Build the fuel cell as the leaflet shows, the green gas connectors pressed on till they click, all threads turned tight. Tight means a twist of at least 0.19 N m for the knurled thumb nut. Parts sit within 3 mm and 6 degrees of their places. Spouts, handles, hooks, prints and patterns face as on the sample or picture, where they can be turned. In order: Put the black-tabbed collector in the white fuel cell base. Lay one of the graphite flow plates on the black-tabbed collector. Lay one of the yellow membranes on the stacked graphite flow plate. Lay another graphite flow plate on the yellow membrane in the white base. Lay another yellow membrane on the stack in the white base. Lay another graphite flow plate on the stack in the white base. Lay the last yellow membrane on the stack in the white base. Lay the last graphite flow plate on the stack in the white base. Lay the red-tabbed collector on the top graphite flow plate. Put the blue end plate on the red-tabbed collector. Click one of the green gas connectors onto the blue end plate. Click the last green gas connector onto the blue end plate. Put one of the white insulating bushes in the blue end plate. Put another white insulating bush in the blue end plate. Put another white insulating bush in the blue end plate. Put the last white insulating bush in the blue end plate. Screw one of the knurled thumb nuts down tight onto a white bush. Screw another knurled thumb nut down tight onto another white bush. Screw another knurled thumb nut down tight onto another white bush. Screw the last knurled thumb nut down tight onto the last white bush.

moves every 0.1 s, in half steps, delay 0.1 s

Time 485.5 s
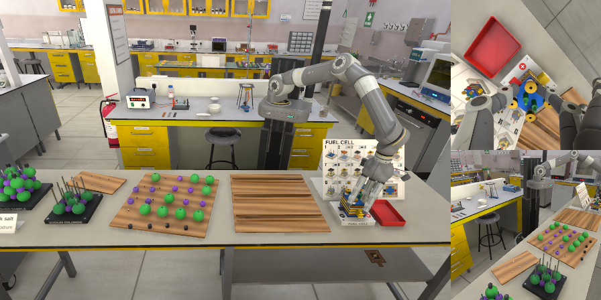C529 R653660454501600500428500431029t500474676i530624657m500527679r470619662e638550542

R486504458m500497499
R510502460m500500499
R512498457t500506498m500501500
R513500462t500508498
R535500503t500509498
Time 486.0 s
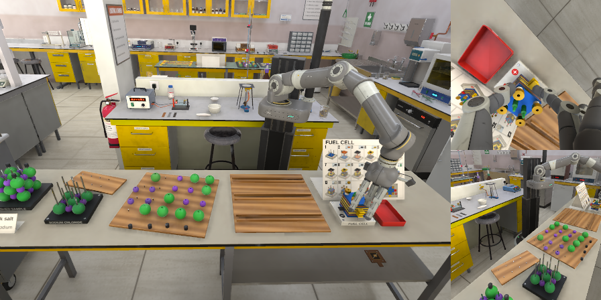C529 R653660444500600500428500431032t500468677i530624657m500523678r470619662e634558536

R554500548t500508498e541478535
R532498551t500502499
R487498530t500499500
R459500522
R447502528
